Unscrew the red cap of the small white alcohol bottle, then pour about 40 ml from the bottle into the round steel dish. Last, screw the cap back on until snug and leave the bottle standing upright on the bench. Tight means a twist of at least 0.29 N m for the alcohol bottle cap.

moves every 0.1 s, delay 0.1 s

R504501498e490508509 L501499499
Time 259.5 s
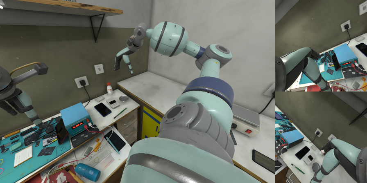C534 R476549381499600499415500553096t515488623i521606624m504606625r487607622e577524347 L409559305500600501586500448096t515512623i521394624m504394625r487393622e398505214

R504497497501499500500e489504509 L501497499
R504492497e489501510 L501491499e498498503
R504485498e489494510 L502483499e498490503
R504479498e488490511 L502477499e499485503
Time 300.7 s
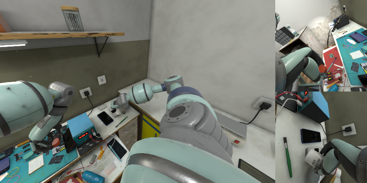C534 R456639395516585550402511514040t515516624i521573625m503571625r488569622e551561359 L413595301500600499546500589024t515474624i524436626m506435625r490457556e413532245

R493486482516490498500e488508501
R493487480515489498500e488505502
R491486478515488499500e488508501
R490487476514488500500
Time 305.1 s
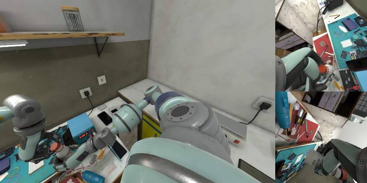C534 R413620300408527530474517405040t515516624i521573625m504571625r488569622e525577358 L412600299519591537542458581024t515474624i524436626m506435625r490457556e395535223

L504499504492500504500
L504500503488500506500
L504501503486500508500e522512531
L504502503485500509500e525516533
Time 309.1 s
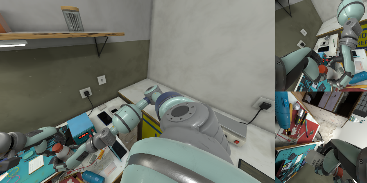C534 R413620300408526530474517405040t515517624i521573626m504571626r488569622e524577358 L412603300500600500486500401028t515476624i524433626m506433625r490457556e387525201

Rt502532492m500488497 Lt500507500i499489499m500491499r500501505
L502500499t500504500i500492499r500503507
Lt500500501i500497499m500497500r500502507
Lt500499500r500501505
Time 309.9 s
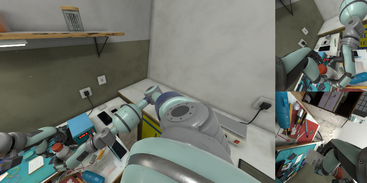C534 R413620300408527530474517405040t515516625i521573625m504571626r488569622e525577358 L412603300500600499493499400041t515481624i524425625m506425625r490460565e387526201

L503500499500465501500e498532509
L502500500501459501500
L502499500501453501500
L502498500500450501500
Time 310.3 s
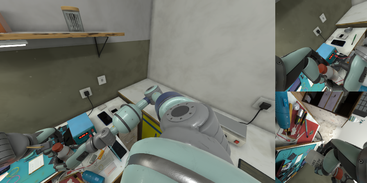C534 R413620300408527530474517405040t515516625i521573625m504571626r488569622e525577358 L412603300500600500546500411041t515481624i524426625m506425625r490460566e386535204

L503499500500449500500
L503500500500448500500
L502500500500448501500e523508543
L502500500499448501500e526505542
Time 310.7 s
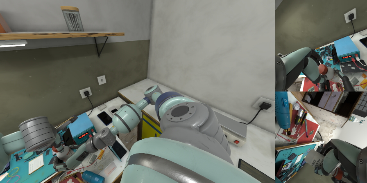C534 R413620300408527530474517405040t515516625i521573625m504571626r488569622e524577357 L413603300501600500595499468041t515481624i524426625m506425625r490460566e393538220

L502499500499448501500
L502499500499449501500
L502498499500448500500e525513528
Re493499499 L502499499500449500500e524501526
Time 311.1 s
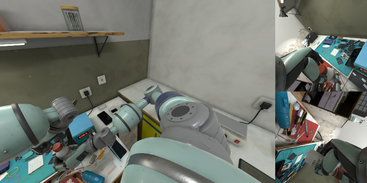C534 R413619300408527530474517405040t515516625i521573625m504571626r488569622e524576358 L412602301500600499594500534041t515481624i524426625m506425625r490460566e403540236

L501499499500455501500
L501499499500462501500
L502499498500477501500
hold
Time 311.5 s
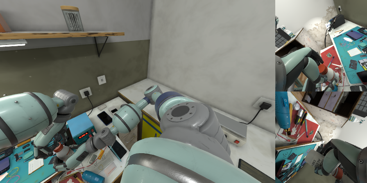C534 R413620300408527530474517405040t515516625i521573625m504571626r488569622e524576358 L413603301500600499548501588041t515481624i524426625m506425625r490460566e411540244

hold
L501499499501502500500m500501500
L500498500501503500500t500496500i500503500m500504500
Rt503533491m500489496 L501498500500502500500i500504500m500505500
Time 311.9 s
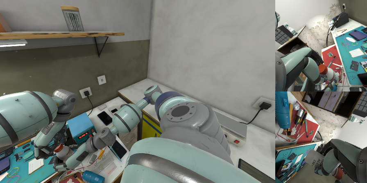C534 R413620300408527530474517405040t515516625i521573625m504571626r488569622e524576358 L412603301500600500546500589040t515481624i524426625m506426625r490460566e412539245

Lt500496500m500505500
Lt500496500i500504500m500505500
L502500498500502500500i500504500m500505500
L502500498500511500500t500497500m500505500
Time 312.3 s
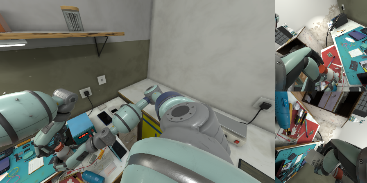C534 R413620300408527530474517405040t517516625i521573625m504570625r488568622e524576358 L412603301500600499548501588030t515476624i524431625m506432625r490460566e412539245

L501500498500523500500t500501500i500504500m500499500e495502496
L501500498500535499500i500504500m500499500e488504489
L502500498500542499500e484505485
Rt500533491 L502499498500546500500i500504500e480506479
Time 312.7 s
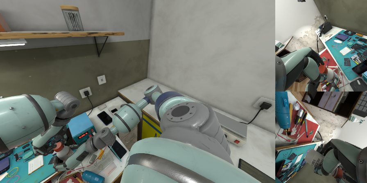C534 R413620300408527530474517405040t517516625i521573625m504570625r488568621e524576358 L412603301500600499573500569028t515477624i524435625m506433625r490460566e408538242

L501499498500547500500t500498500i500499500m500501500
L501501498500547500500t500487498i499504499m500506498r500500499
L502500499500547499500t502475493i498510497m499511496r500500497
L502500498499547499500t502469489i498515495m499514494e477497465
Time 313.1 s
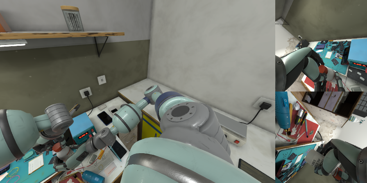C534 R413620300408527530474517405040t516516624i521573625m504571625r488568622e524576358 L412603301500600500600500497025t516475624i524435625m506434625r490460565e400536232

L501500498500545500500t502472490r500500497
L501500498500540499500t502472490i498517494m500515494r500500497
L501500498500533499500
L501500499500524499500r500500497
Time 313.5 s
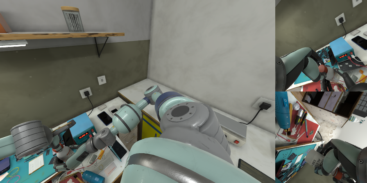C534 R413620300408527530474517405040t515516624i521573625m504571625r488569622e524577358 L413603301500600500579500439023t516473624i524436625m506435625r490459561e392533218

L501500499500517500500t501471489r500499497
L501500499500514500500
L501500499500514499500
L501500499499514499500r500499498
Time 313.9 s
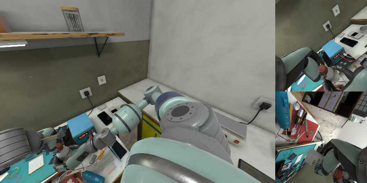C534 R413620300408527530474517405040t515516624i521573625m504571625r488569622e524577357 L412603301499600500562501422023t517473624i524436625m506435625r490459558e389533211

L501500498499513499500
L502500499500513500500
L502500499500514500500
L502500498500515499500
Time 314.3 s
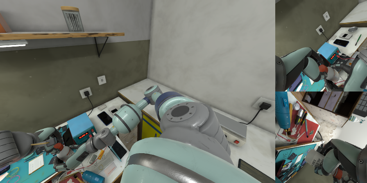C534 R413620300408527530474517405040t516516624i521573625m504571626r488569622e524577357 L412603301499600500543500410022t519474624i524436625m506436625r490458556e387533206

L501500498500514499500t496471489m500512495r500499499
L501500498500510500500
L502500499499507500500t493471489i497517494
L503500499499506500500
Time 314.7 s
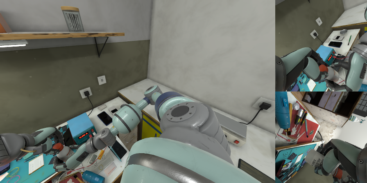C534 R413620300409527530473517405040t516517624i521573626m504571626r488569622e524577358 L412603301500600501528501404022t522473624i524436625m506437624r490457556e386533203

L503500499500505500500t491471489
L502500498500505500500
L502500498499506500500
L501500498499506500500t490471489m500511496
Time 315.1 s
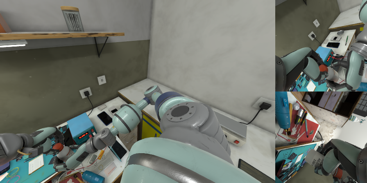C534 R413620300409526531473517405040t516517624i521573626m504571626r488569622e524577357 L412603301500600500520500402022t522473624i523436625m506437624r490457555e386532202

L502500499500506500500
R501499500500500500500t500531492i500480495m500488496 L502499499500499500500t488471489
hold
hold
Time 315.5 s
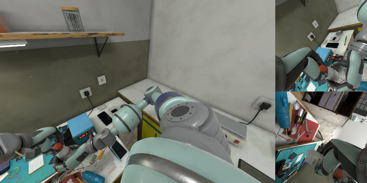C534 R413620300409527532472517406040t516517624i521573626m503571626r488569622e524577357 L412603301500600500519500402022t521473624i523436625m506437625r490457555e386532202

Lt487471488
hold
Lt491479493i499512496m500508496
Lt497494499i500504499m500503499
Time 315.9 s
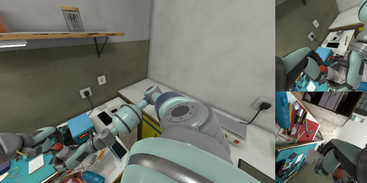C534 R413620300409527532472517406040t516517624i522573626m503571626r488569622e524577357 L412603301500600500520500402022t520473624i523436625m506437625r490457555e386532202

Lt501500500i500499500m501500500
Lt500501500m500499500
Li500499500
Lt497501500m500499500
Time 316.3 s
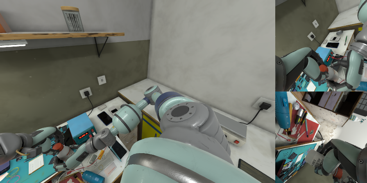C534 R413620300409527531473517405040t515517624i522573626m503571626r488569622e524577357 L412603301500600500519500402025t524475624i524434625m505436625r490457555e386532202

Lt497503500i500497500m500496500
Lt495507500i500493500m501491500r500501503
Lt494510500i500489500m501487500r500501505
R502499498 Lt495506500i500493500m501492500r500501506
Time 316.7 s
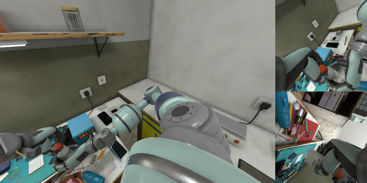C534 R413620300409527531473517405040t515516624i522573626m503571626r488569622e524577357 L412603301500600500518500402036t519479624i524429625m506429625r490457557e386532202

Lt497502500r500501505
Lr500501505
Lt499499500r500502504
Lr500501503
